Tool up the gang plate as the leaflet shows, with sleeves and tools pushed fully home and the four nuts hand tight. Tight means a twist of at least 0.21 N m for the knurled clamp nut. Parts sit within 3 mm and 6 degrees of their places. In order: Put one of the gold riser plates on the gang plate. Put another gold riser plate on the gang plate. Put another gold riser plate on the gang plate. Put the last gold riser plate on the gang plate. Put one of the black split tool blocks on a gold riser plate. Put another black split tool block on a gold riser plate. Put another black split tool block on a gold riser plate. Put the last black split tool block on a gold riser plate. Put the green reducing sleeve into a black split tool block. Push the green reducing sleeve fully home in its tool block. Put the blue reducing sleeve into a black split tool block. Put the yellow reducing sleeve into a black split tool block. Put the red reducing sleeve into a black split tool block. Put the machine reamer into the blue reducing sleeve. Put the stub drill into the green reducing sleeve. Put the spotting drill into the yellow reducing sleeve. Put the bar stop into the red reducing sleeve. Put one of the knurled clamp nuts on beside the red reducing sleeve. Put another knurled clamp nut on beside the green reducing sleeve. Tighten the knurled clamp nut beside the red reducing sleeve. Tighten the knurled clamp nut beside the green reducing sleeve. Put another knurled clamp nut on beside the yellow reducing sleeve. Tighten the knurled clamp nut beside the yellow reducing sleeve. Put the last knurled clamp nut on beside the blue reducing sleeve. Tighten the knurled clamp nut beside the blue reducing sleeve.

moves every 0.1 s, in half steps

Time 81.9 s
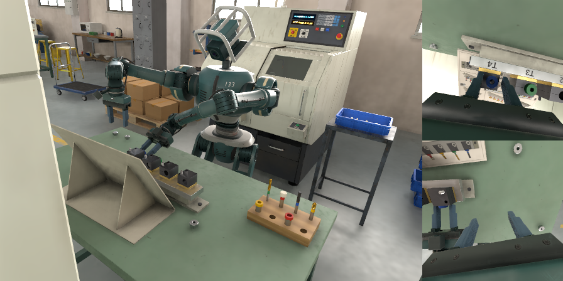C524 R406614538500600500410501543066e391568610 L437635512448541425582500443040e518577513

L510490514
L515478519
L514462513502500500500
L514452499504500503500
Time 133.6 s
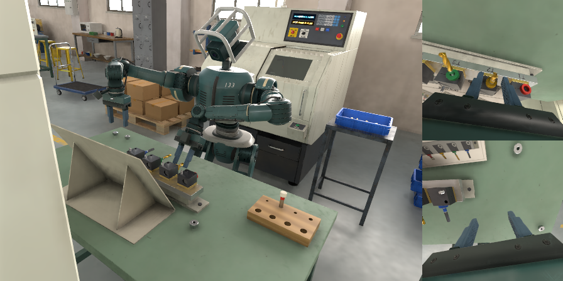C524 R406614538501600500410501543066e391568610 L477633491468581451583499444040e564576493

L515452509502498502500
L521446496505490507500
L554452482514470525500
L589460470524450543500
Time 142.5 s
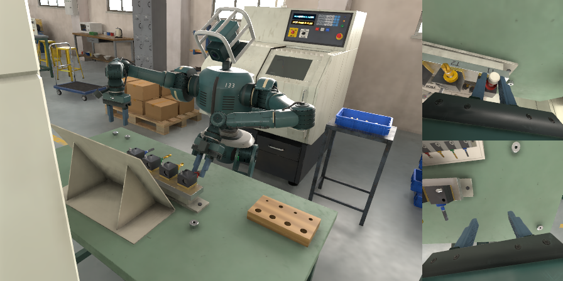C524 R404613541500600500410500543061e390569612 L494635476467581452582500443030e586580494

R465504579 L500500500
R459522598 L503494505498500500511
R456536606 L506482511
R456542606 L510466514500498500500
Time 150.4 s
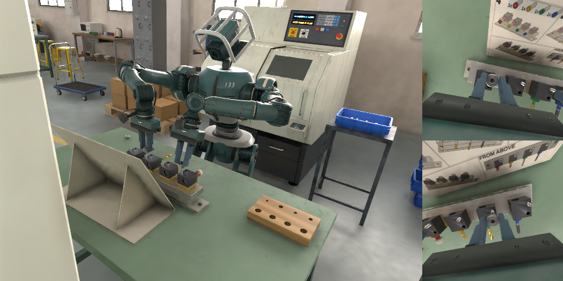C524 R443621495501600500419501559026e415563563 L481620467482595474418500557026e564577493

R496512497 L500520500
R498504500 L500514500
R500502500 L502514500
R500508500 L500516500
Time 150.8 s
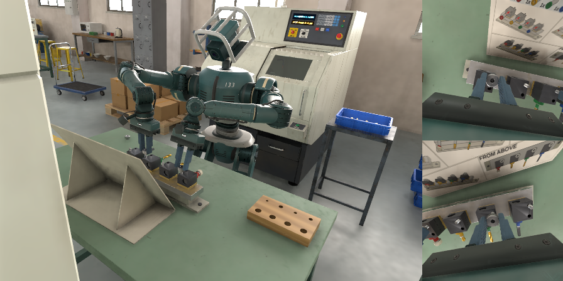C524 R443623494501600499419501558026e414564563 L481623467482595474418500557026e564579493

R500516500 L500512500
R500518500 L500504502
R500520500 L500502502
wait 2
R500508500 L500506502
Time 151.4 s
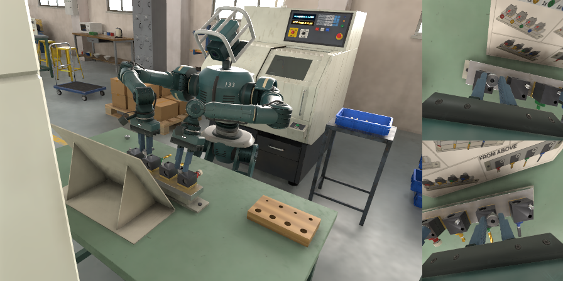C524 R443623494501600499419501559026e414564563 L481625467482595473418500557026e564580492

R500496500 L500508502502500500515
R500484500 L500508502502500498512
R500474498 L500508500505500497500
R500480500 L502502500523500484500
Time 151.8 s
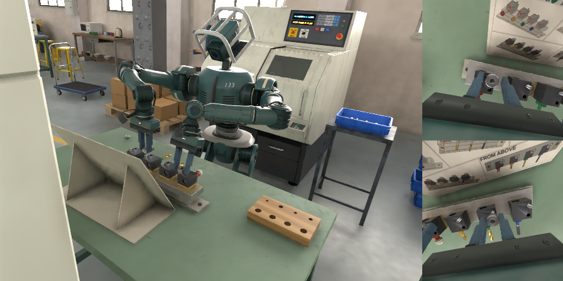C524 R443620494501600499419501558026e414563563 L481626467483595475418500557038e564580493

L504504503542500469500
L501502504540500473462
L501500504519502487500
hold
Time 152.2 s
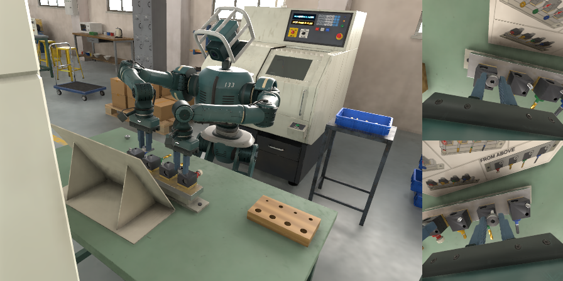C524 R443620494501600499419501558026e414563563 L481627467499600499418500558027e551580495

L502498502500500500500
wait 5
R502500500
hold
hold
hold
R500508502500502500500
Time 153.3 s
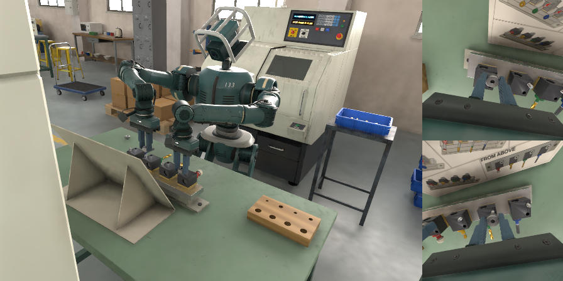C524 R443620494501600499419501558026e414563563 L481627467499600499418500558026e551580495

R500518502
R500518502
R500512500
R500514500
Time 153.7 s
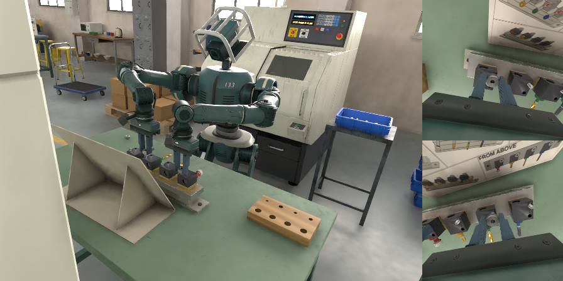C524 R443623494501600499419501559026e414565563 L481627467499600499418500558026e551580495

R502518500
hold
hold
R500506500
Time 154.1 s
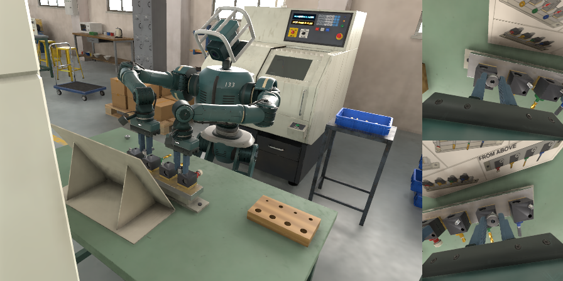C524 R443623494501600499420501559026e414565563 L481626467499600499418500558026e551580495

R500494500
R500482500 L502500500
R502474500
R502482500502500500500
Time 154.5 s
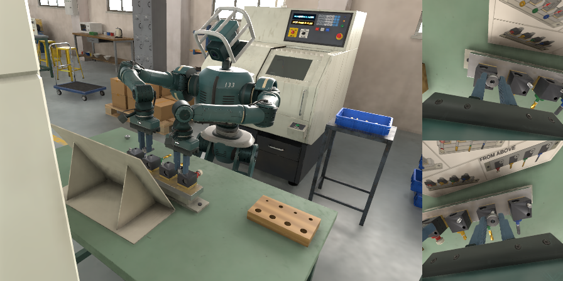C524 R443620494501600499419501559026e414563563 L481627467499600500418500558026e551580495

R500492500
hold
hold
R500510502498500500500
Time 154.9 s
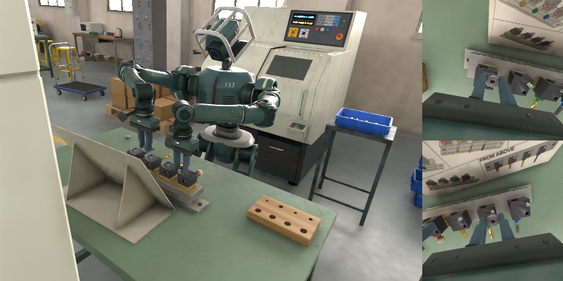C524 R443619494501600500419501559026e415563563 L481626467499600499418500558026e551580495

R498518500
R498518500
R498514500
R500516500
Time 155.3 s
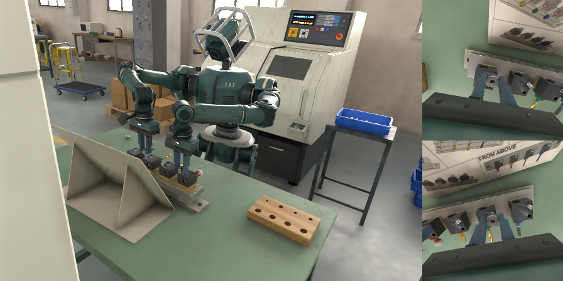C524 R442623494501600500419501559026e414565563 L481626467499600499418500558026e551580495

R500516500
R500514502
hold
R501498504
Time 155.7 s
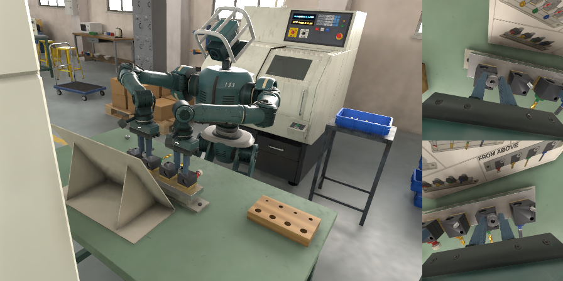C524 R442625494501600499420502559026e414566563 L481627467499600499418500558026e551580495

hold
R501500504
R501506504
R501510504500506500500 L500502502500508500500
R501512504500548500500e502494500 L500502502500548500500
R501514504500592498500e504488501 L500502500500592498500
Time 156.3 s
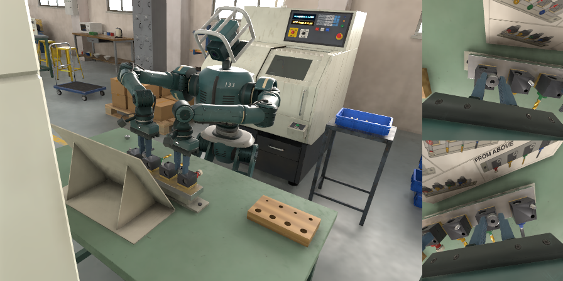C524 R442625494501600498430502571026e414565563 L481627467499600499428500570026e551580495

R501514504500610498500 L500502500500612498500
R501514504502614498500 L502502500500614500500
R501514504502616498500 L502502500500616500500
R501514504500616498500 L502502500500616498500
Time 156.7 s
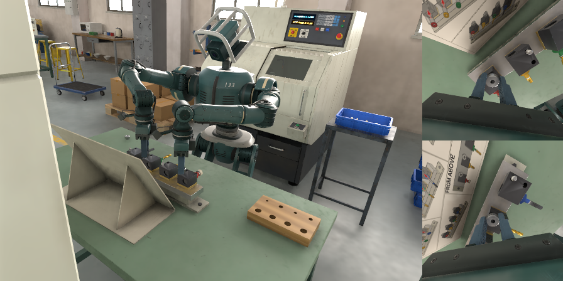C524 R442625494500600498507502600026e415562563 L481627468499600500506500600026e551580495

R501514504500614498500 L502502498498614498500
R501514504500606498500 L502502498498606500500
R499514504502566498500 L502502498500566500500
R500514502502524498500 L501502496498524500500
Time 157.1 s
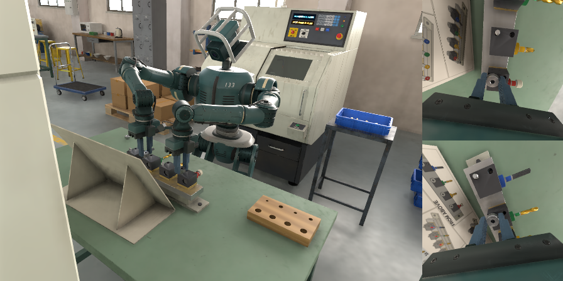C524 R443625494501600498570501571026e416560564 L481627468499600500570501572026e551580495

R500514502502506500500
hold
hold
R502512502502452500515 L502500498500452500514
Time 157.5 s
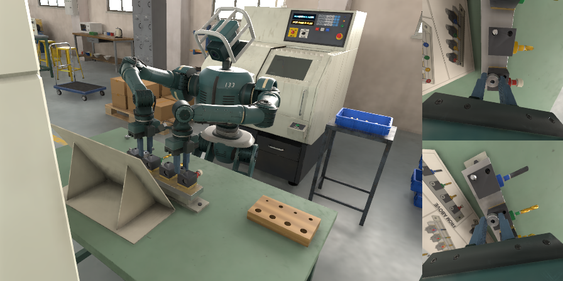C524 R443625494501600498572501569026e416560564 L481627468499600500571501570026e551580495

R502510500502404500510e499510496 L502500498500404500509
R502508500502388500500 L500498498500388500500
R502498500500386502500 L500496500500386500500
R500498500500386502500 L500498500500386500500
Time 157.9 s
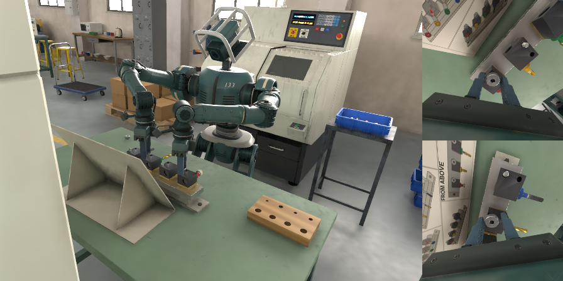C524 R443627495501600499502501600036e415562563 L481626468499600500500500600035e551580495

R500500498500386500500 L500502500500386500500
R500500498500386500500 L500502500500386500500
R500500500500386500500 L500500500500386500500
R500500500500388502500 L500500500500388500500
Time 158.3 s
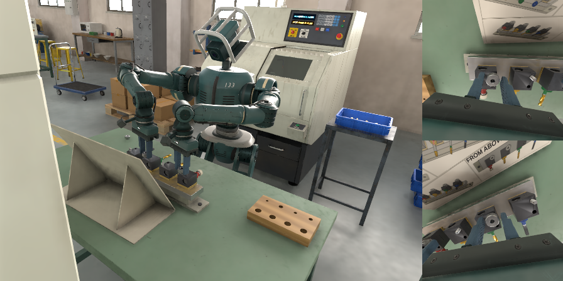C524 R443627494501600499425502566036e414566563 L481626468499600500424500565035e551580495

R500500500500388502500 L500500500500386500500
R500500500500386500500 L500500500500386500500
R500500500500386500500e498506500 L500500500500386500500e500492500
R500500500500386500500 L500500500500386500500
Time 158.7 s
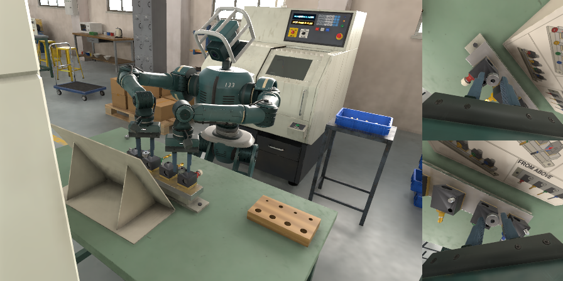C524 R443627495501600499400501496036e413568563 L481626468499600499400499494035e551579495

R502500500500386502500 L500500500500388500500
R500502500500386502500 L500502500502388500500
R500500500500388500500 L500500500502386500500
R500500500500388500500 L500500500500386500500
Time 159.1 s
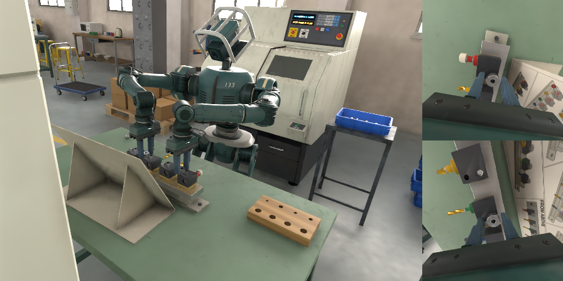C524 R443627495501600499447500415036e412571563 L481626468499600500449499414035e551579495

R500500498500394500464 L500500500500396500465
R500500500500434500500 L500500500500436500500
R500500500500486500500 L500500500500484500500
R500500502500546500500e502490500 L500502500500544500500
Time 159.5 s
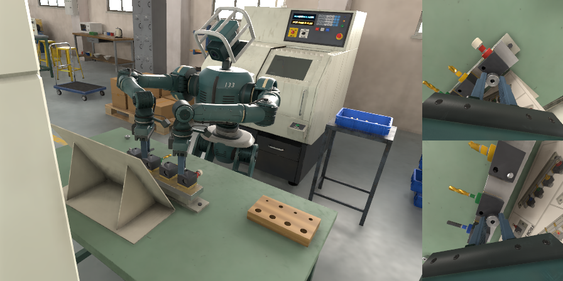C524 R443627494501600499493499400027e412572563 L481626468499600500495499400027e551579495

R500502502500592500500 L500502500500592500500
R500502502502610500500 L500502500500610500500
R500502502500614498500 L500502500500612500500
R500502502500616498500 L500502500500614500500
